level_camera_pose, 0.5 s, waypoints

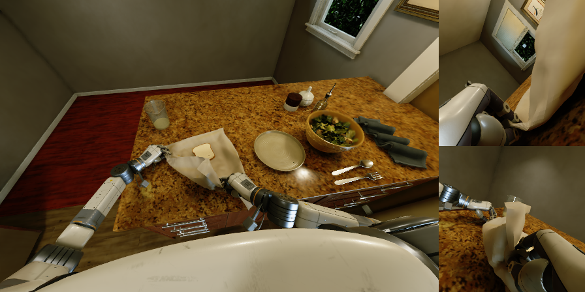R 19 548 202, -47 87 13, -47 -37 80, 0, tips 21 64 113, 20 72 124, 5 39 121, -13 52 122, -28 55 109. L -273 645 434, 38 74 56, -50 67 -55, 0, tips 14 -41 124, 22 -50 126, 5 -50 127, -12 -48 122, -27 -49 110. Base. Head -9 53. Camera 1597, 0 80 60, 100 0 0
R505637300453587513453463580000t500500500i500500500m500500500r500500500l500500500 L432661359538574556450567445000t500500500i500500500m500500500r500500500l500500500 B500500500 E500500

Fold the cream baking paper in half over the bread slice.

Rt499506496i500491499m500497498r500501500 L432660359537574556450567445015t501513500i500486500m499483499r499481501l498482500 E499500
